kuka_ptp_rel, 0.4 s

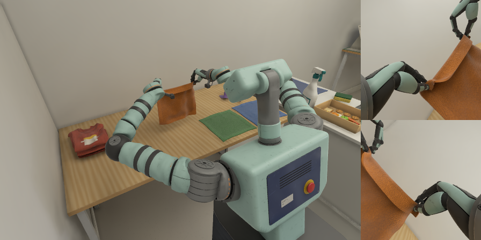R joints 104 61 -67 98 53 -60 83, 709 -100 1062, 59 16 -79, 76 20 62, 0, tips 12 33 105, 18 44 105, 3 41 107. L joints 94 61 -52 96 60 -51 60, 709 106 1062, 56 -26 -78, -71 33 -62, 0, tips 15 -34 105, 18 -47 107, 3 -44 105. Torso joints 129. Base. Camera -220 474 1523, 74 -38 -55, -48 -88 -4

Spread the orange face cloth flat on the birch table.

; hold
